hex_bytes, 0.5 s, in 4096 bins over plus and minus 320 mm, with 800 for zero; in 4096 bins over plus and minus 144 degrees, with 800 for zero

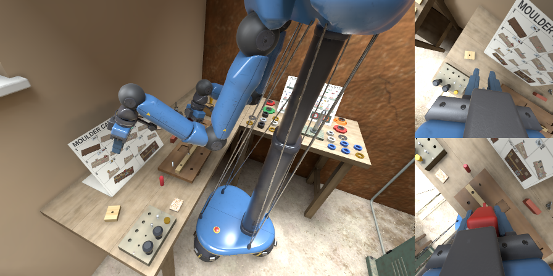R -50 582 772, -29 94 -21, -60 -1 80, 47. L -285 491 526, -37 93 0, -1 0 100, 23. Base. Camera 814, 5 63 78, 100 -8 0

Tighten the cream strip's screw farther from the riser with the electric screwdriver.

801802801800800800979800800800800800800C28800800800
